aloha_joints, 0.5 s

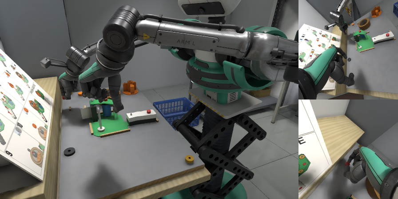R joints 104 24 -99 73 60 -98 126, 647 -171 91, 17 4 -98, 27 -96 1, 3, tips 18 33 106, 18 58 108, 6 44 66, -10 40 59, -21 40 53. L joints 128 59 -107 94 128 -66 -40, 526 199 213, 1 -1 -100, -35 94 -1, 37, tips 15 -11 113, 15 -83 114, 7 -44 74, -10 -40 66, -21 -39 60. Torso joints 212. Base. Camera 587 643 440, -33 -84 -43, -93 36 -1
[2.229, 1.034, -1.871, 1.636, 2.227, -1.158, -0.696, 0.39, 0.015, -0.011, 0.113, 0.015, -0.083, 0.114, 0.007, -0.044, 0.074, -0.010, -0.040, 0.066, -0.021, -0.039, 0.060, 1.821, 0.410, -1.725, 1.279, 1.052, -1.716, 2.192, 0.03, 0.018, 0.033, 0.106, 0.018, 0.058, 0.108, 0.006, 0.044, 0.066, -0.010, 0.040, 0.059, -0.021, 0.040, 0.053, 0.212, 0.000, 0.000, 0.000]

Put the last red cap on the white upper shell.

[2.230, 1.035, -1.871, 1.636, 2.227, -1.159, -0.695, 0.39, 0.014, -0.011, 0.113, 0.015, -0.083, 0.114, 0.007, -0.044, 0.075, -0.010, -0.040, 0.065, -0.021, -0.039, 0.059, 1.906, 0.518, -1.675, 1.738, 1.096, -1.793, 2.219, 0.00, 0.019, 0.040, 0.102, 0.020, 0.049, 0.104, 0.006, 0.045, 0.063, -0.010, 0.042, 0.056, -0.021, 0.041, 0.051, 0.212, 0.000, 0.000, 0.000]
